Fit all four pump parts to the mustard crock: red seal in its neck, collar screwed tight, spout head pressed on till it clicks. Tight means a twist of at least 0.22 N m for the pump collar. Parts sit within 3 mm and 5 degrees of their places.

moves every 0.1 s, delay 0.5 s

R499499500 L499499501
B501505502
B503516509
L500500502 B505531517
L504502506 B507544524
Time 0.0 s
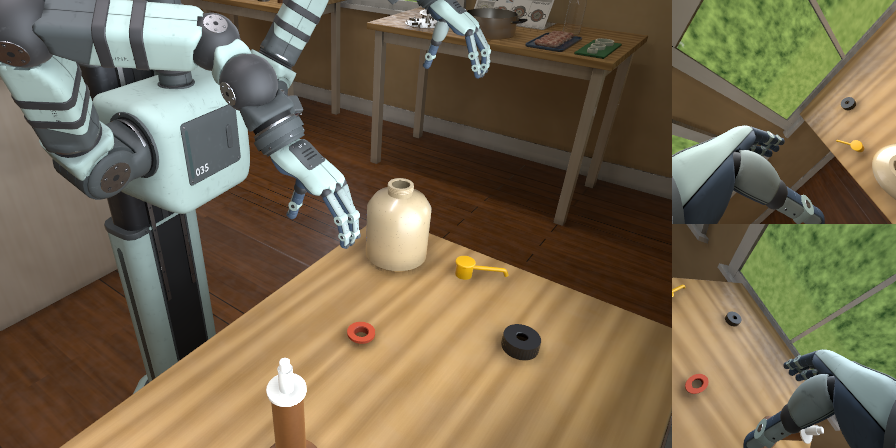C533 R491595401500600500583500445081t513490603i518589604m503589605r489590602e402534415 L548568490500600501416500554080t513510603i518411604m503411605r489410602e490534557

B508552528
R502499506 B509554529
B508550527
B507541523
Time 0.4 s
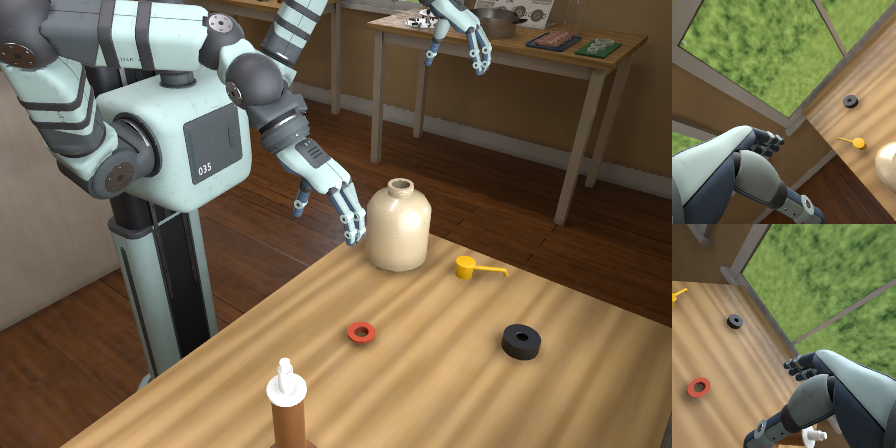C533 R497595406500600501585500447081t513490603i518589604m503589605r489590602e409534420 L551567496500600501415500552080t513510603i518411604m503411605r489410602e493534564

B504527515
B502512507
hold
hold
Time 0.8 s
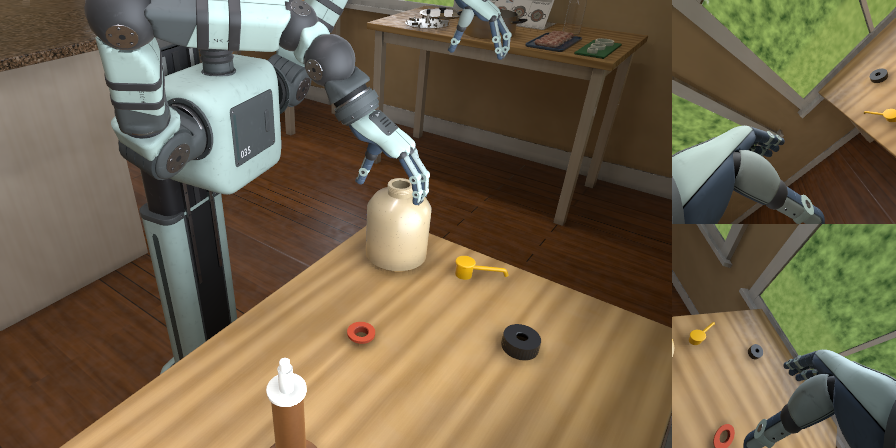C533 R519595431499600500588501453081t513490603i518589604m503589605r489590602e426534433 L568569525499600500411499546080t513510603i518411604m503411605r489410602e501534582

hold
hold
hold
hold
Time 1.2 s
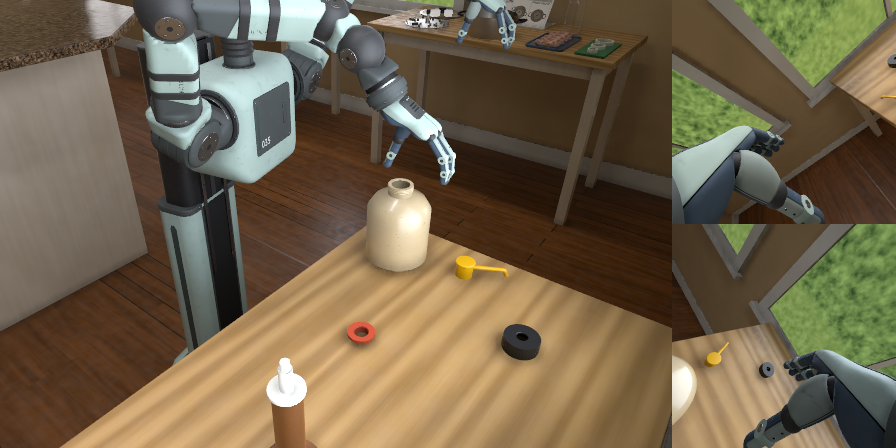C533 R528595442499600500590500456081t513490603i518589604m503589605r489590602e437534443 L573568538500600500410499543080t513510603i518411604m503411605r489410602e505534595

hold
hold
hold
hold
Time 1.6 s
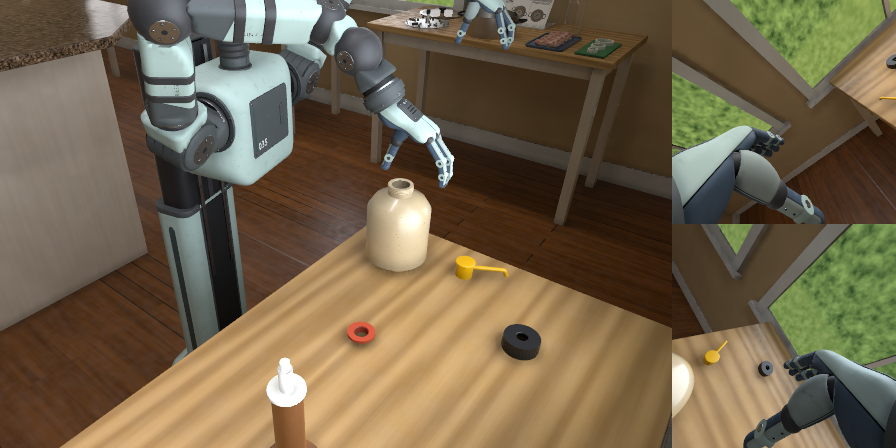C533 R528595441500600500590500456081t513490603i518589604m503589605r489590602e438534443 L572568537500600501410499543080t513510603i518411604m503411605r489410602e505534595

hold
Ri501500500r500493501
Rm501500500r500468497
Ri502500500m502500500r501447476
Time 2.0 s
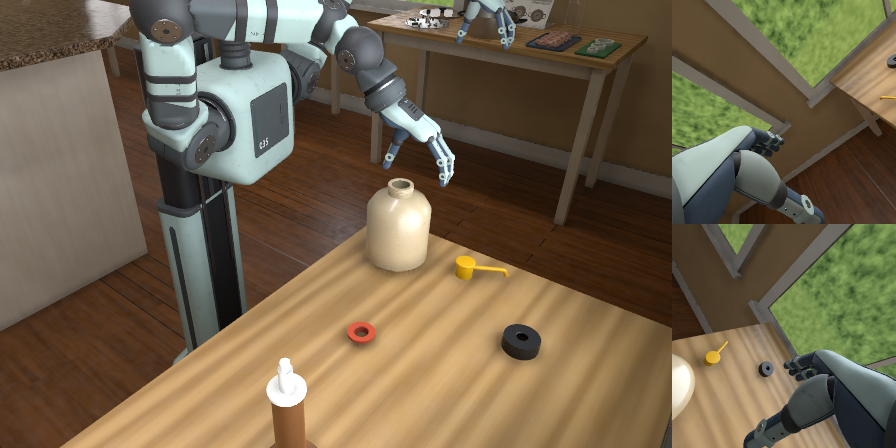C533 R527595441500600500590500456081t513490603i518589604m503589605r489590602e438534443 L572568536500600501410499543080t513510603i518411604m503411605r489410602e505534595

Rr502453458
Rr502475460
Rr501494477
hold
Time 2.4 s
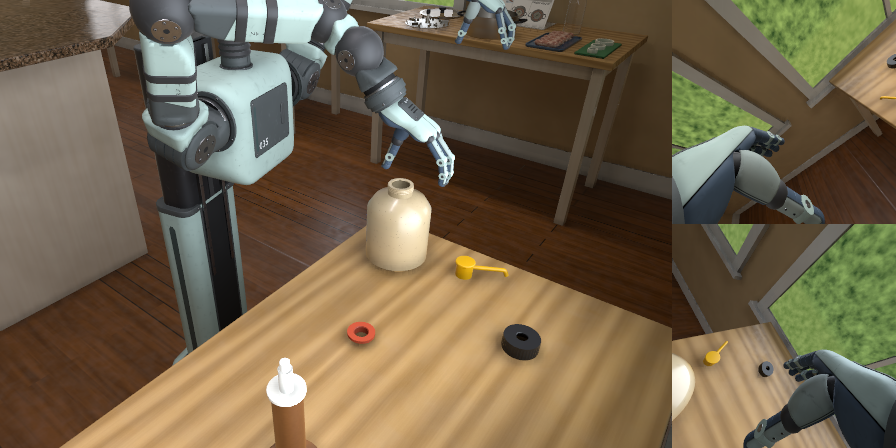C533 R528595441500600500590500456081t513490603i518589604m503589605r489586603e438534443 L572568537500600501410499543080t513510603i518411604m503411605r489410602e505534595

Rr500500495
R498502499t500503501i500494501m500497500
R496506497t500505501i500492501m500495500
R492515492500501500500m500495500
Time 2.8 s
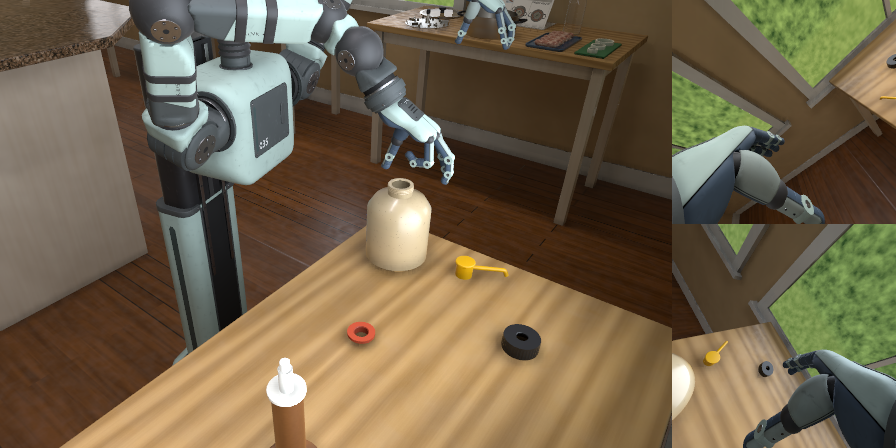C533 R528595441500600500590500456081t513490603i520589604m505589605r491534563e438534443 L572568536500600501410499543080t513510603i518411604m503411605r489410602e505534595

R487525486500502500500t500504501m500495500
R483534479500503499500m500499500
R479542473500503499500t500511502i500495501m500495501r500500499
R476547471500503500500t500501500i500499500m500499500
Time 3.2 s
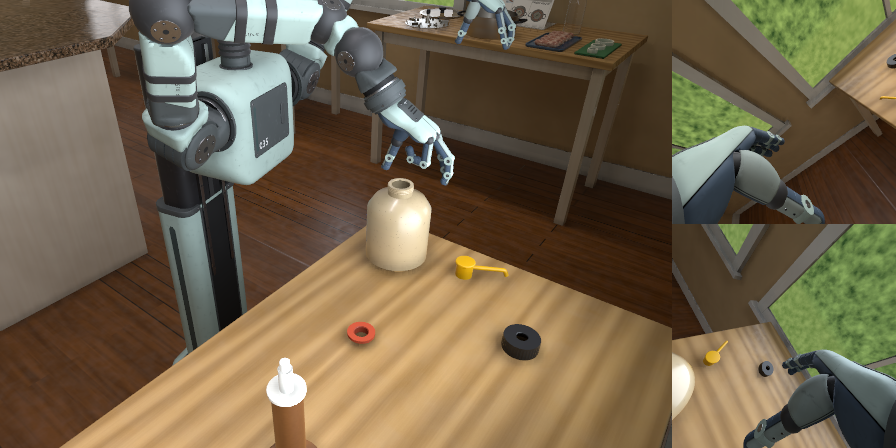C533 R527596441500600500590500456081t513492604i520584605m505587605r492534556e437534442 L572568537500600501410499543080t513510603i518411604m503411605r489410602e505534595

R476548471500504500500t500501500i500499500m500499500
R477549472500504500500t500510501i500495501m500494500r500500499
R477549472500503500500t500498499i500502500m500499500r500500501e491530473
R479546475500503500500t500500499i500501500m500499500r500500501e491530475
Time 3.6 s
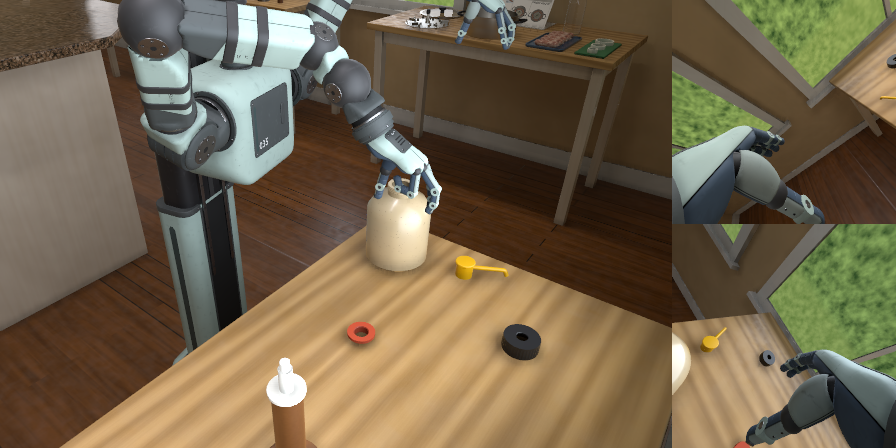C533 R522608434500600500589500454074t513495605i520581605m505583605r492534556e435538437 L572568537500600501410499543080t513510603i518411604m503411605r489410602e505534595

R483541480500503500500t500494499i500504499m500502500e494527480
R488531487t500497499
R494520494499501500500
R497510498
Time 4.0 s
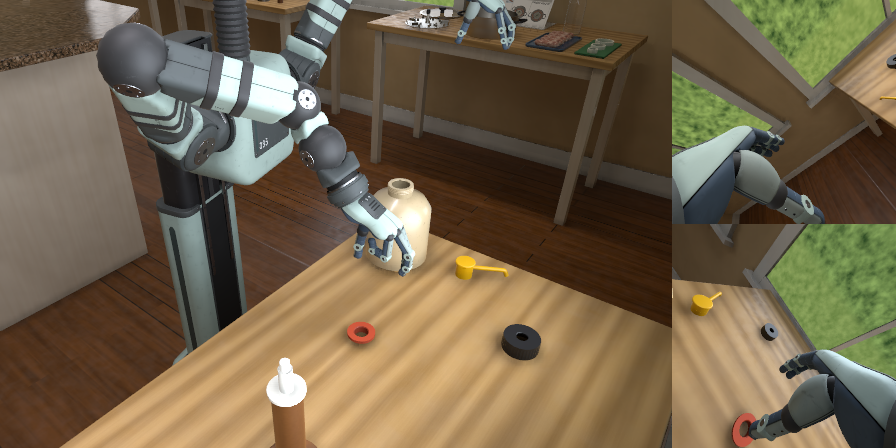C533 R511631420500600500586500449061t513504606i520577606m505578606r492534555e429550423 L572568536500600501410499543080t513510603i518411604m503411605r489410602e505534595

R499504500500501500500
hold
hold
hold
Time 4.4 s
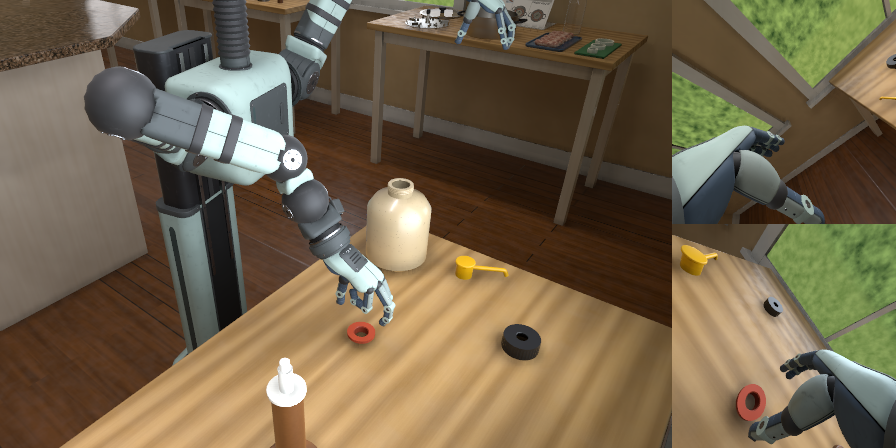C533 R506645414499600500585501447069t513498605i520580605m505580606r492534556e427558417 L572568536500600501410499543080t513510603i518411604m503411605r489410602e505534595

hold
R499499501
hold
R499498502
hold
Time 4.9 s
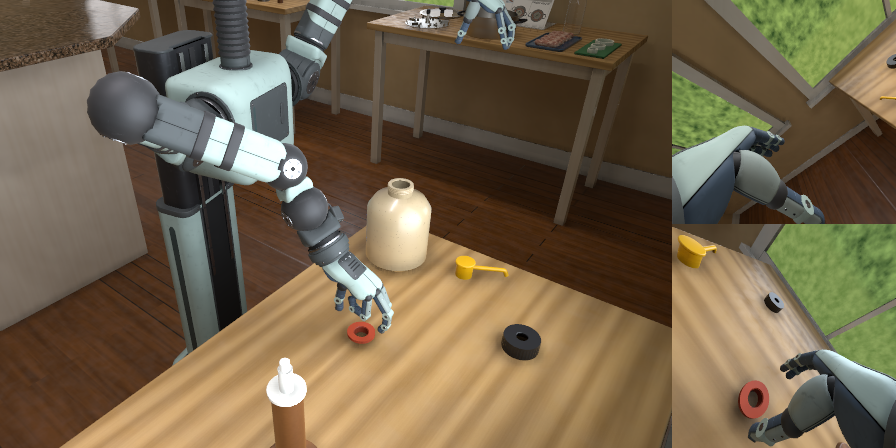C533 R506647413499600500584501446070t513498604i520580605m505580606r492534556e428560416 L572568536500600501410499543080t513510603i518411604m503411605r489410602e505534595

R499499501
hold
Rt500503500i500498500m500499500
R500504502500500499500t500506500i500495500m500496500
R500509503
R500516503t500506500i500495500m500496500
R500521502t500506500i500495500m500495500
R500519501t500506500i500495500m500495500
R500513501t500505500i500495500m500495500
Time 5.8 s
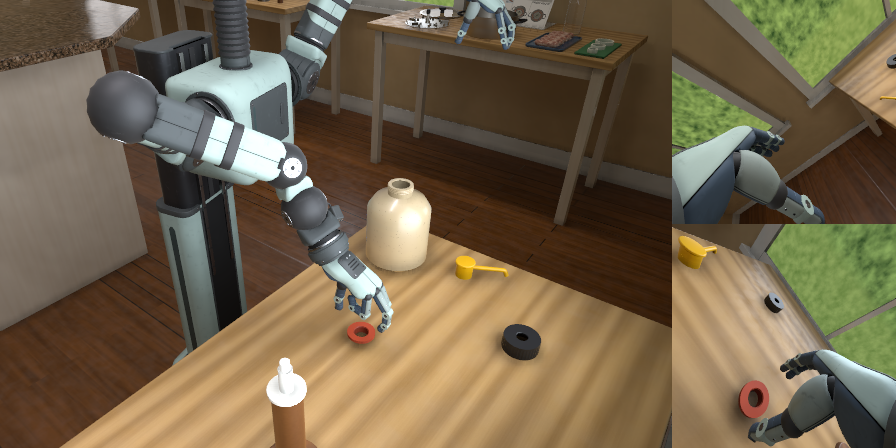C533 R506647414500600500584500446068t513499604i520579605m505580606r492534556e428560416 L572568536500600501410499543080t513510603i518411604m503411605r489410602e505534595

Rt500505500i500495500m500495500
R499501501t500505500i500495500m500495500
Ri500495500m500495500
Rt500504500i500495500m500494499
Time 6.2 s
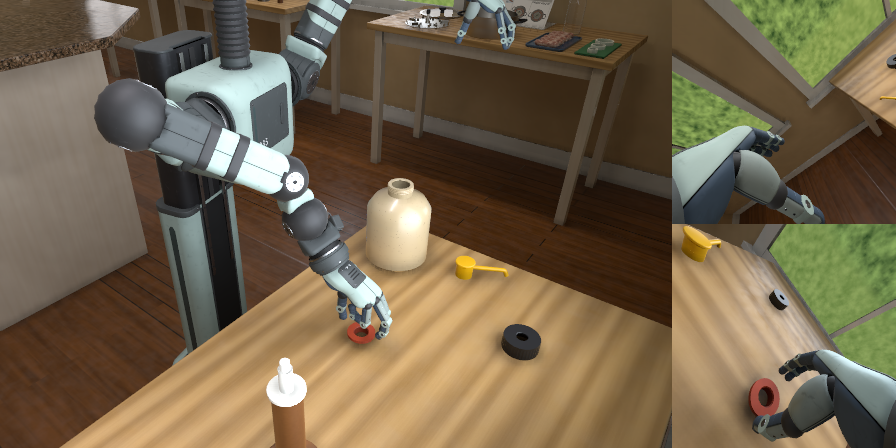C533 R506653414500600500584500446057t513505604i520574605m505575606r492534556e431562415 L572568536500600501410499543080t513510603i518411604m503411605r489410602e505534595

Rt500499500i500501500m500494499
Rt500504500i500499500m500498499r500500499
Rt500508499i500498499m500498499r500500497
Rt500509499
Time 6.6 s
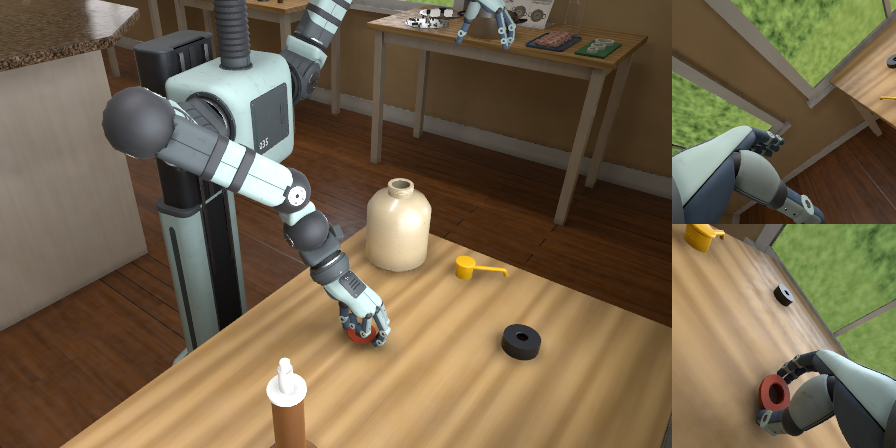C533 R506657414500600500584500446044t513512604i520568605m505568606r492534556e432564414 L572568536500600501410499543080t513510603i518411604m503411605r489410602e505534595

Ri500496499
Ri500496500m500496499r500500498
Rr500500498
Rr500500498
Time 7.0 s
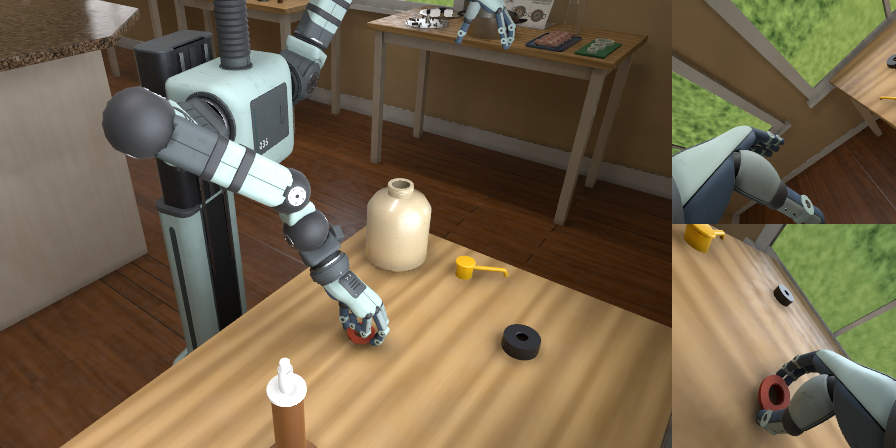C533 R506657414500600500584500446043t513511605i520566605m505566605r492534555e432564414 L572568536500600501410499543080t513510603i518411604m503411605r489410602e505534595

hold
Rm500496500r500501498
R499498501
R499493501
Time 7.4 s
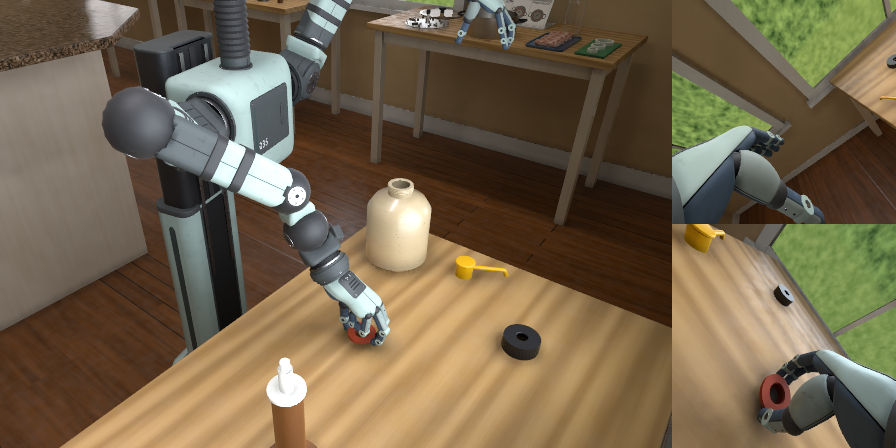C533 R506657414500600500584500446041t513513604i520566605m505567605r492534553e432564414 L572568536500600501410499543080t513510603i518411604m503411605r489410602e505534595

R500487502
R502477509500497500500r500501499
R506468519500495500500
R509462530499493500500
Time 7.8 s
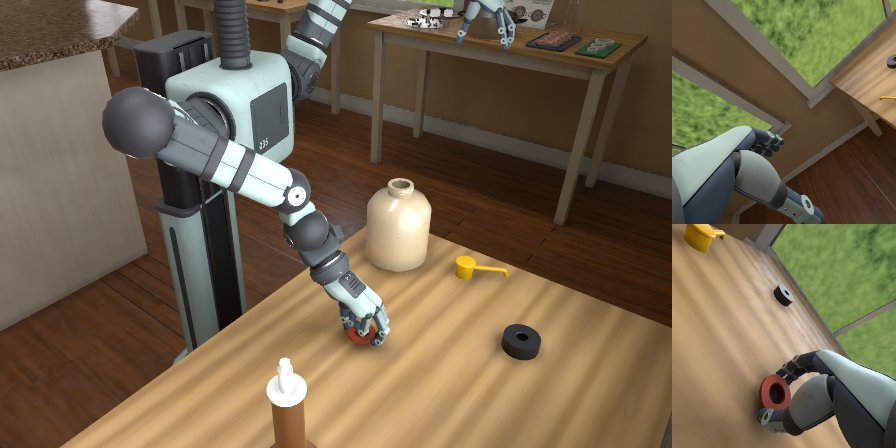C533 R506657414500600500584500446041t513513604i520566605m505566605r492534550e432564414 L572568536500600501410499543080t513510603i518411604m503411605r489410602e505534595

R513458539499492500500
R515458544500492500500e511472523
R516459546500492501500e512474524
R516460546500491501500e512475526
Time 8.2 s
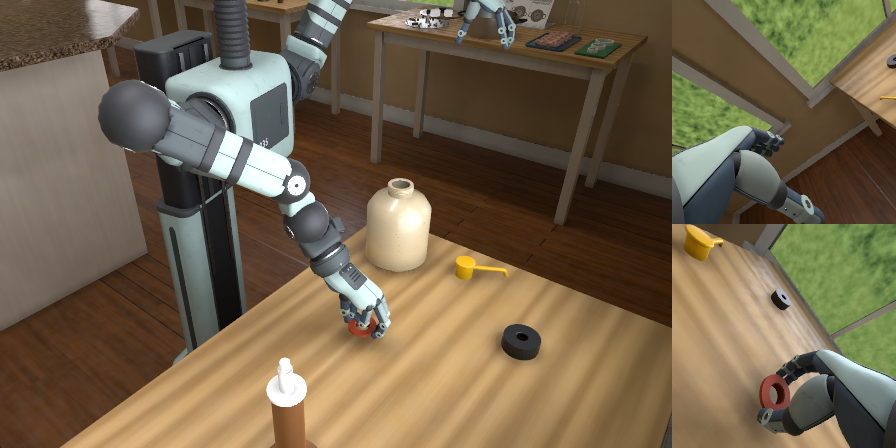C533 R507650417500600500585500448041t513513604i520566605m505566605r492535549e431559417 L572568536500600501410499543080t513510603i518411604m503411605r489410602e505534595

R516461547500491500500
R515462547500492500500
R515464547500492500500
R514469542500492500500
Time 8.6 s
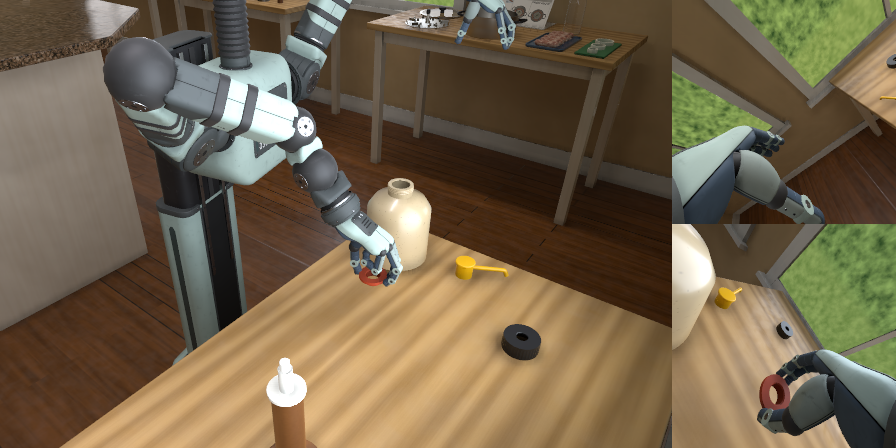C533 R513632433501600500591499458041t513513604i520566605m505566605r492536548e435547426 L572568536500600501410499543080t513510603i518411604m503411605r489410602e505534595

R512476535501493500500
R508485525501496500500t501507499
R505493515500498500500
R502497507
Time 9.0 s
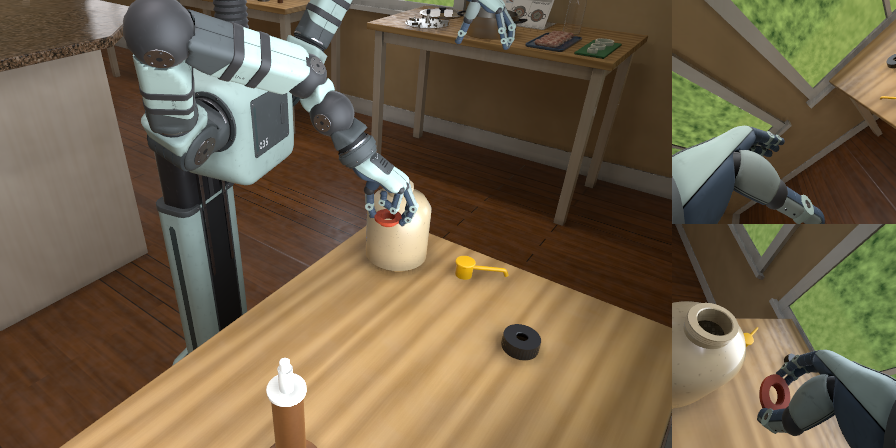C533 R520616452500600499595500469041t513513604i520566605m505566605r492536548e439537439 L572568536500600501410499543080t513510603i518411604m503411605r489410602e505534595

hold
hold
hold
hold
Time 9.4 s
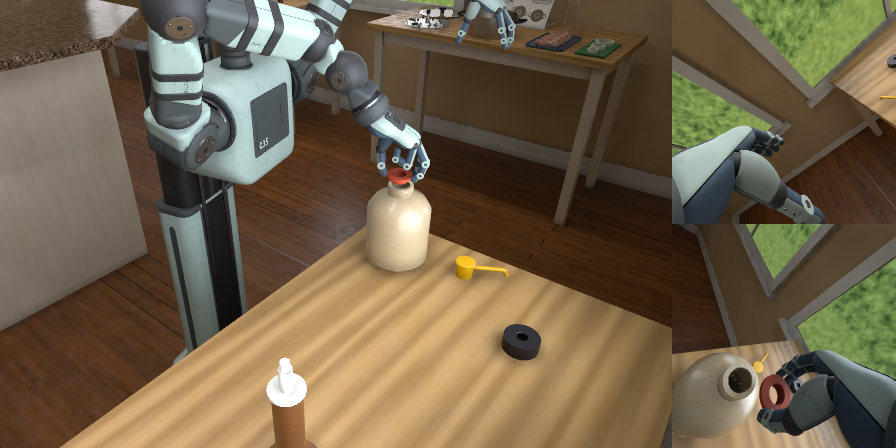C533 R525608465500600500597500477041t513512604i520566605m505566605r492536548e441533445 L572568537500600501410499543080t513510603i518411604m503411605r489410602e505534595

hold
R498500499
hold
hold
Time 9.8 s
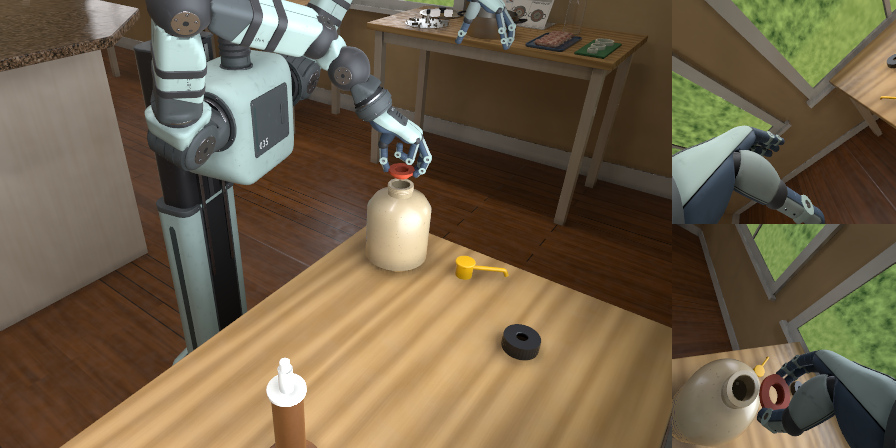C533 R526607467500600500597500477041t513512604i520566605m505566605r492536548e442533447 L572568537500600501410499543080t513510603i518411604m503411605r489410602e505534595

hold
hold
hold
hold
hold
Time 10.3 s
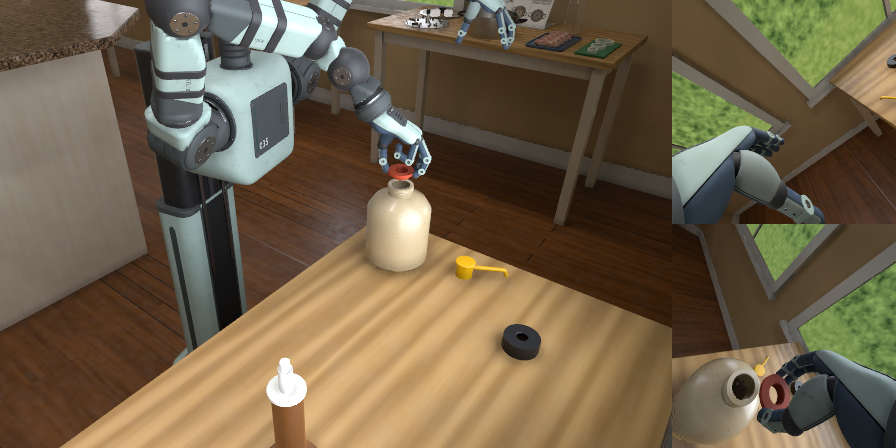C533 R525607467500600500597500477041t513512604i520566605m505566605r492536548e442533446 L572568537500600501410499543080t513510603i518411604m503411605r489410602e505534595

hold
R500502504
R500504508
R501505511
R501506511499499500500
R501507511
R501507510
R500507507
R499508503
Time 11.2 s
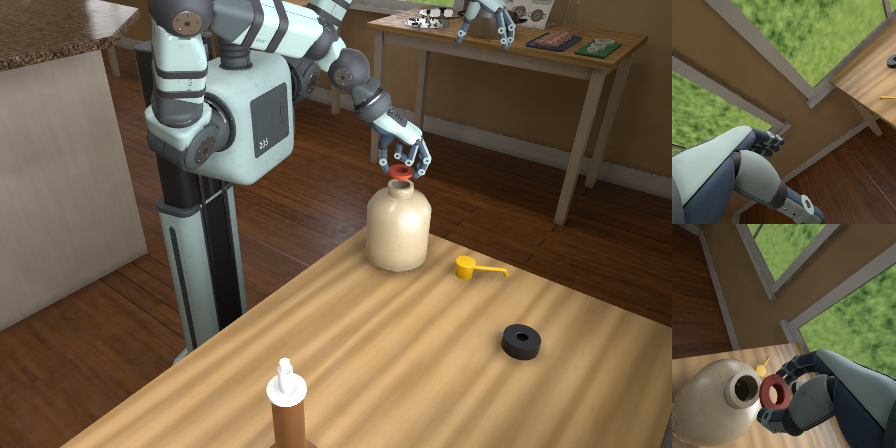C533 R526608468500600500597500477041t513512604i520566605m505566605r492536548e443533447 L572568536500600501410499543080t513510603i518411604m503411605r489410602e505534595

R499509501
R499509500
R499508500
R498507500
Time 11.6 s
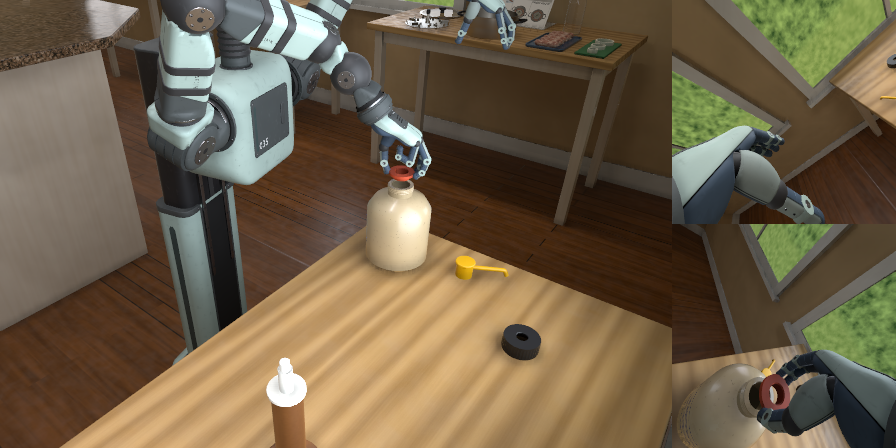C533 R527611473500600499598500478041t513512604i520566605m505566605r492536548e446532450 L572568537500600501410499543080t513510603i518411604m503411605r489410602e505534595

hold
hold
R499501500
hold
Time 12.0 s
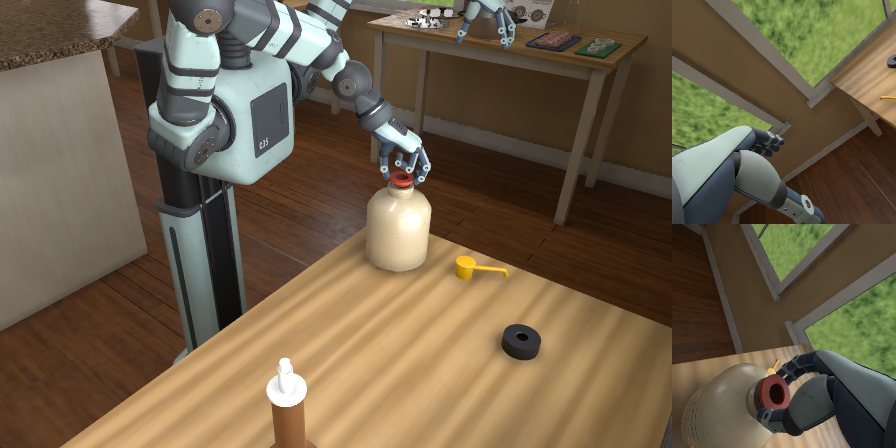C533 R527615473500600499598500478041t513512604i520566605m505566605r492536548e449533451 L572568537500600501410499543080t513510603i518411604m503411605r489410602e505534595

hold
hold
hold
hold
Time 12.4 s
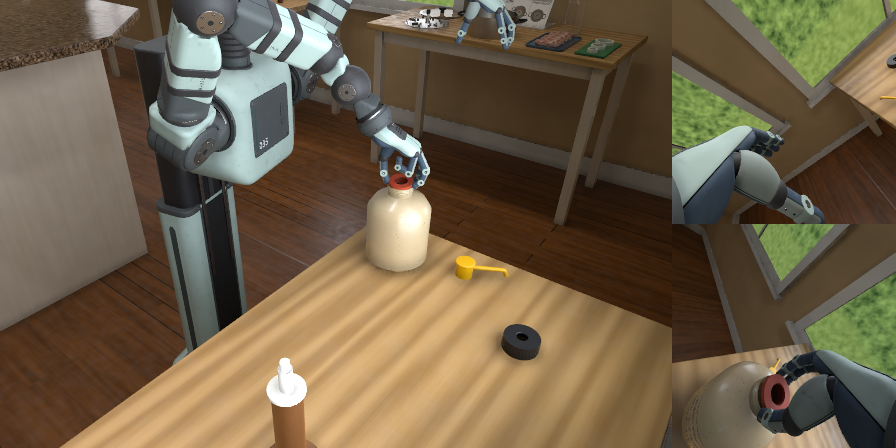C533 R527616473500600499598499478041t513513604i520565605m505566605r492536548e450533450 L572568537500600501410499543080t513510603i518411604m503411605r489410602e505534595

hold
R499500500500501500500t500506500i499497500m501497500
R499500500500502500500t500502500i499499500m500499500
Rt500499500i500501500m500501500
hold
Rt500499500i500501500m500501500
R498499500t500499500i500501500m500501500
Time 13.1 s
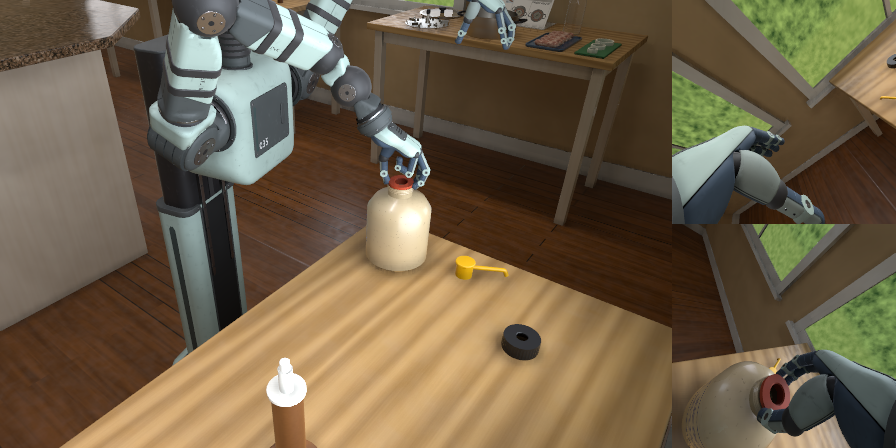C533 R527617473500600499598500478041t513512604i520566605m505566605r492536548e450534451 L572568537500600501410499543080t513510603i518411604m503411605r489410602e505534595

R498494500t500497500i500503500m500503500
R498487498501501500500t500494500i500506500m500507500r500499502
R494482487501503500500t500491500i500509500m500509500r500499504
R488480472501505499500i500508500r500499505e478501483
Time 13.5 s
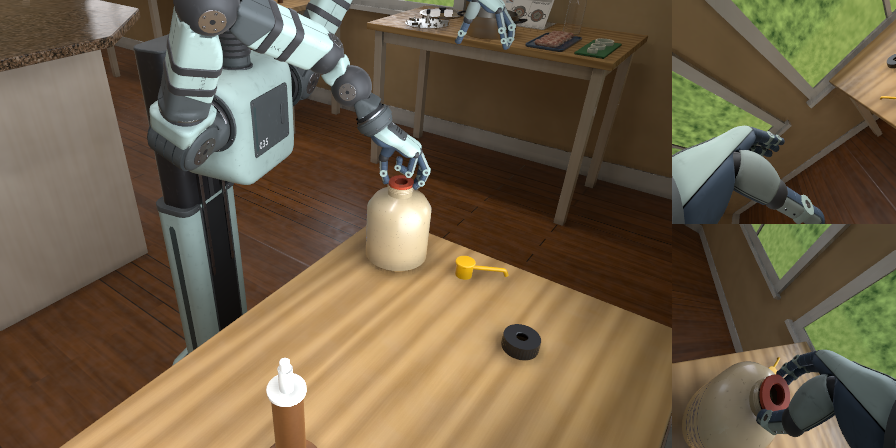C533 R527617473500600499597500477043t513511604i520567605m505567606r492536548e450533451 L572568537500600501410499543080t513510603i518411604m503411605r489410602e505534595

R482482457500507499500r500499504e472507472
R478485446500509500500r500499503e471515463
R476489441500510500500e473525457
R476491441500510500500e474530457
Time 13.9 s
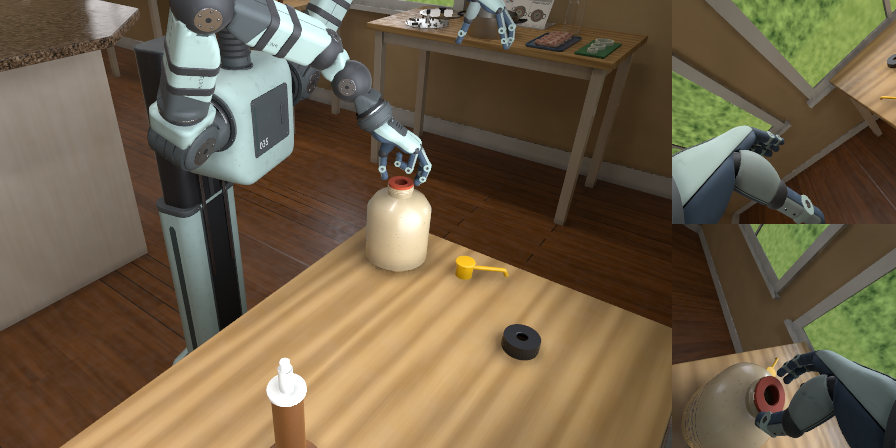C533 R527613473500600499597500476052t513507604i520571605m505572606r492535549e448533451 L572568537500600501410499543080t513510603i518411604m503411605r489410602e505534595

R476492440500510500500r500500501e475532463
R476493440499510500500e474527472
R476493441499510500500e474522481
R476493442499510500500e476519487
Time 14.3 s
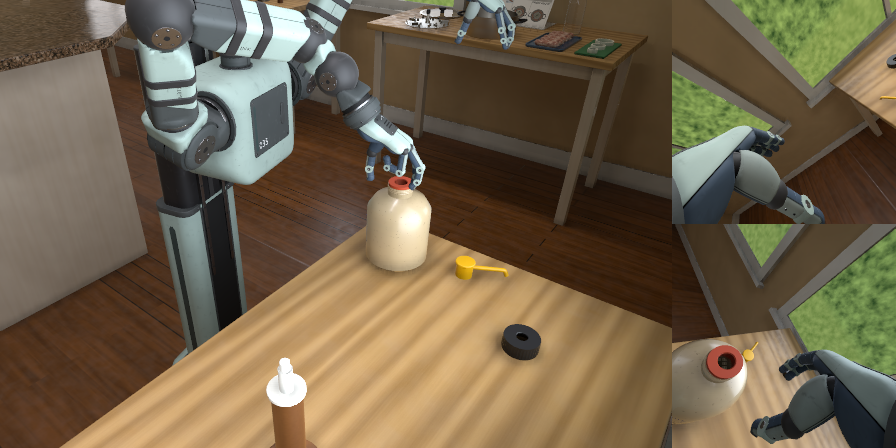C533 R519607454500600500594500465063t513501604i520577605m505577606r492534554e437536440 L572568537500600501410499543080t513510603i518411604m503411605r489410602e505534595

R476494441499510500500e479519489
R476495441499510500500
R476496440500510500500
R476496440500510500500
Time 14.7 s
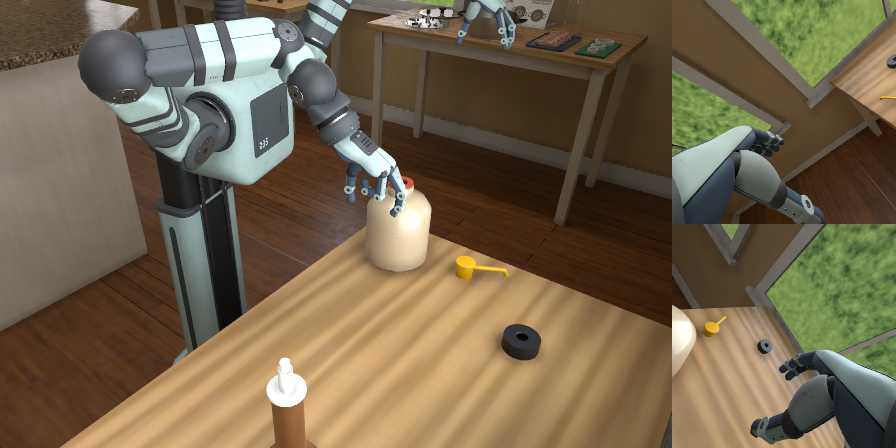C533 R508604425500600500587500450064t513501604i520577605m505577606r492534555e422550422 L572568536500600501410499543080t513510603i518411604m503411605r489410602e505534595

R476497441499510500500
R476498442499510500500
R476499442499510500500
R477500444499510500500
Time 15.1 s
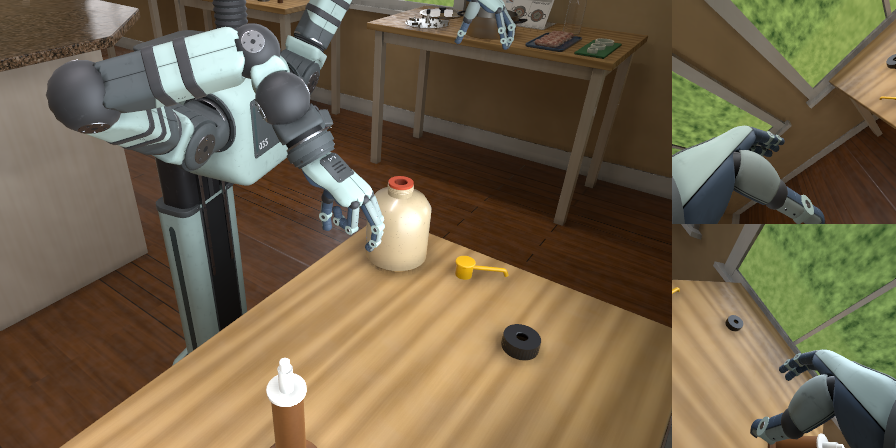C533 R499602403500600500580500440064t513501604i520577605m505577606r492534555e415557419 L572568536500600501410499543080t513510603i518411604m503411605r489410602e505534595

R479502450499509500500
R483503459499507500500
R489504473499505500500
R494504486
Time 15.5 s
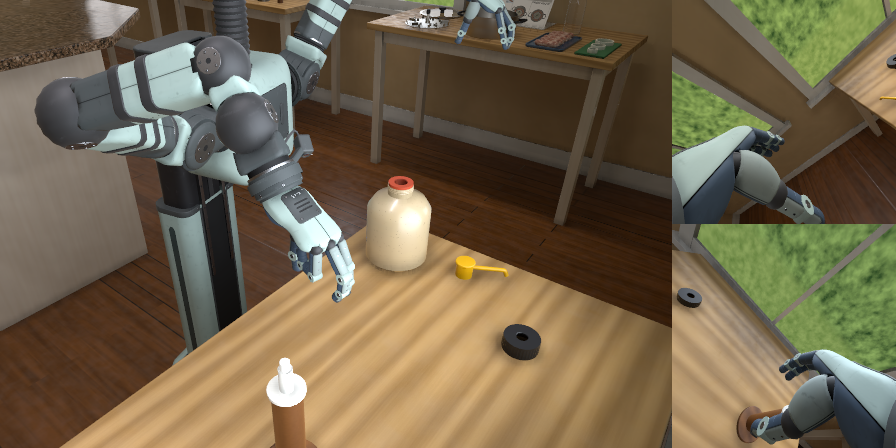C533 R489602377500600501570500429064t513501604i520577605m505577606r492534555e411561417 L572568536500600501410499543080t513510603i518411604m503411605r489410602e505534595

R497502495499501500500
R499501499
hold
hold
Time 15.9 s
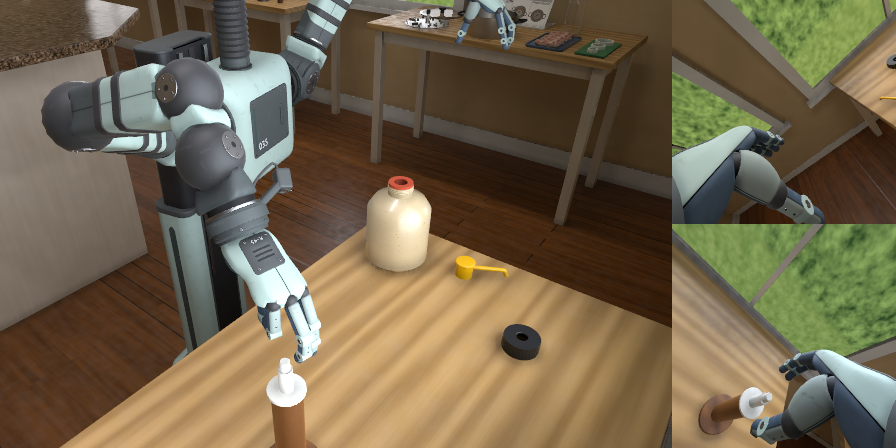C533 R481603357500600500561500421064t513501604i520577605m505577606r492534555e413562416 L572568536500600501410499543080t513510603i518411604m503411605r489410602e505534595

hold
hold
R499498502
R499498503
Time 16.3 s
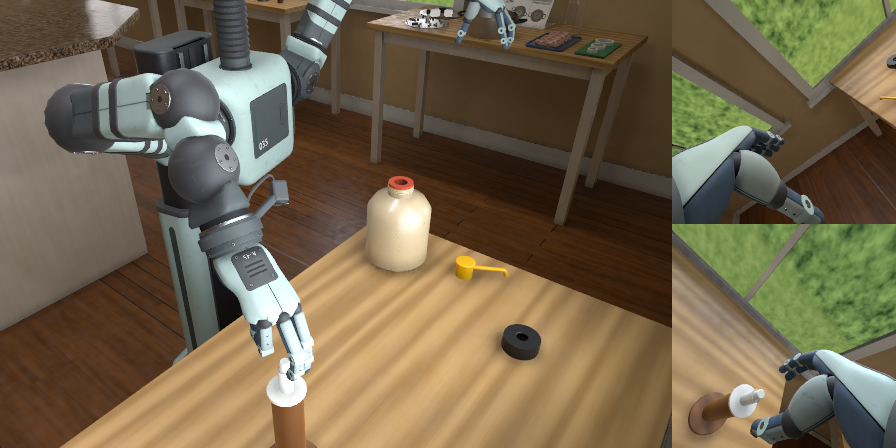C533 R480605354500600500560500420064t513501604i520577605m505577606r492534555e414563415 L572568536500600501410499543080t513510603i518411604m503411605r489410602e505534595

R500498504
hold
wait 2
R500503502t500504500i500498500m500498500
R501507502t500507500i500495500m500495500
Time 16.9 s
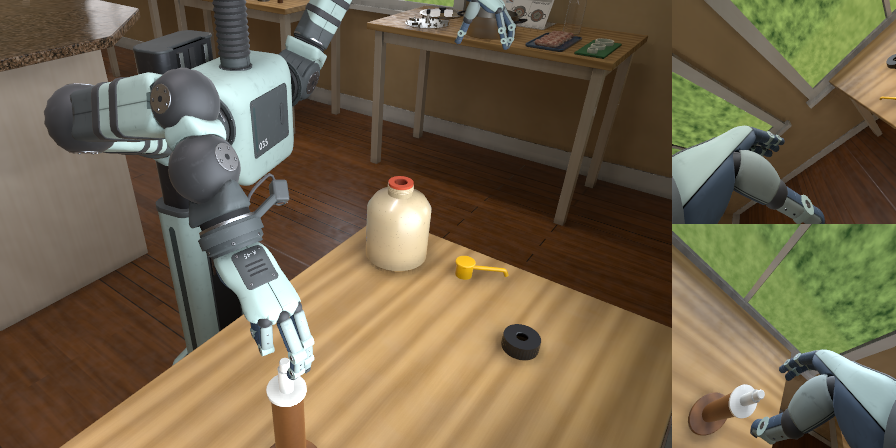C533 R480604355500600500560500420064t513501604i520577605m505577606r492534555e414563415 L572568536500600501410499543080t513510603i518411604m503411605r489410602e505534595

R502515502
R502521503t500506500i500495500m500495500
R501523503t500505500i500495500m500495500e496516493
R500521502t500505500i500495500m500495500
R499516501t500505500i500495500m500495500
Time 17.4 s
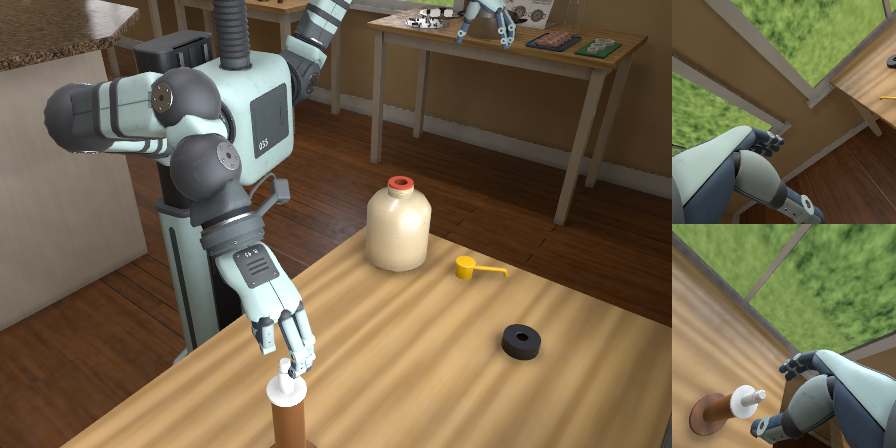C533 R480605355500600500560500420063t513502604i520577605m505577606r492534555e414563415 L572568536500600501410499543080t513510603i518411604m503411605r489410602e505534595

R499510501t500504500i500495500m500495500
R499504502t500504500i500495500m500494500
Rt500504500i500495500m500494500
Rt500504500i500495500m500494500
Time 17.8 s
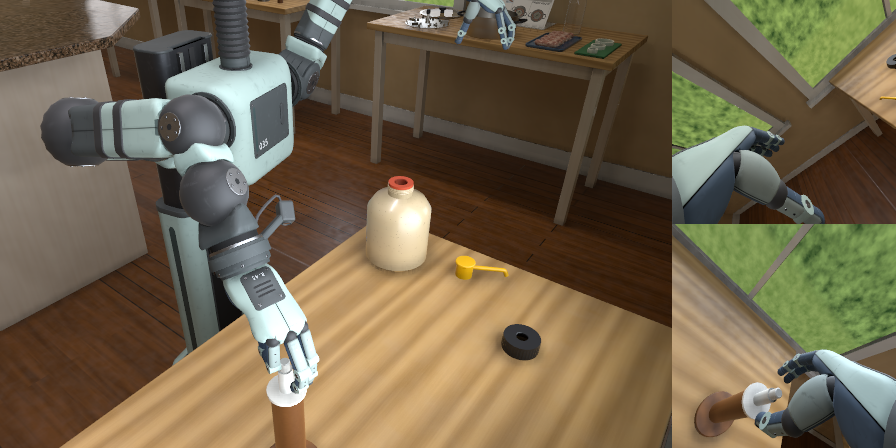C533 R481614355500600500560500420048t513510604i520570605m505570606r492534555e412569413 L572568536500600501410499543080t513510603i518411604m503411605r489410602e505534595

R500499501i500495500m500494500
Rt500503500i500495500m500494500
Rt500503500i500495500m500494500
Rt500504500i500495500m500494500
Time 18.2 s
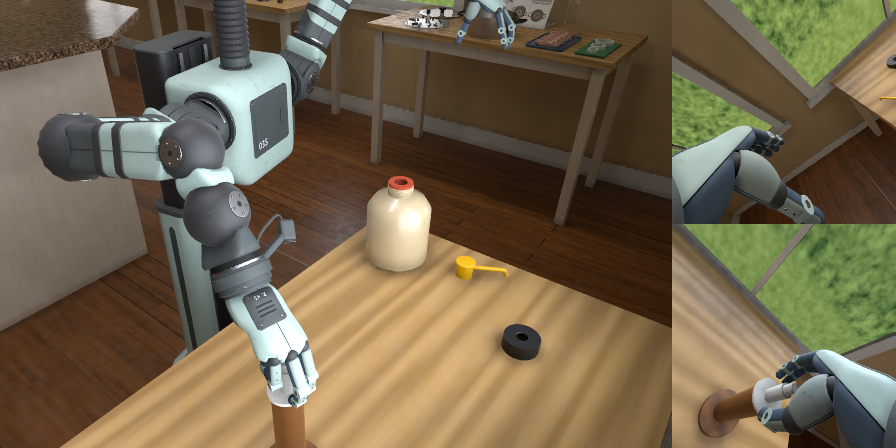C533 R481618355500600500560500420038t513514604i520565605m505565606r492534555e411571412 L572568536500600501410499543080t513510603i518411604m503411605r489410602e505534595

Rt500504500i500495500m500494500
Rt500504500i500495500m500494500
Rt500504500i500494500m500494499
Rt500504500i500494500m500494499
